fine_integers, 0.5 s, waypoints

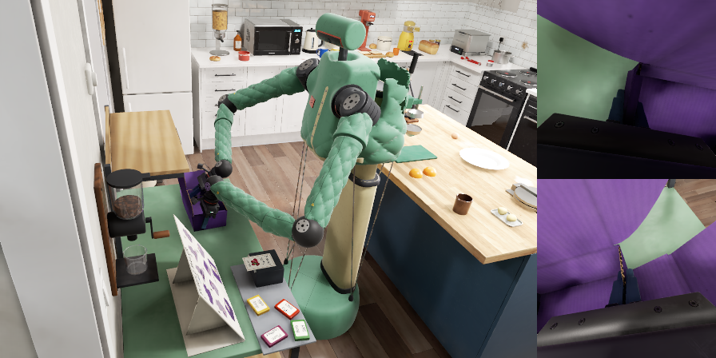R 715 -114 53, 79 1 -61, 1 -100 0, 2. L 693 103 27, 26 1 -97, 3 -100 -1, 10. Base. Camera 970 1633 1194, -30 -81 -51, -95 32 6
71490,-11406,5294,-28203,-170,-13806,201,69302,10319,2721,-31054,-398,-4118,1018,0,0,0

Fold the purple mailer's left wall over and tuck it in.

71594,-11320,4715,-27975,-262,-14156,38,69260,10550,354,-31156,-184,-4008,904,12,-38,-1
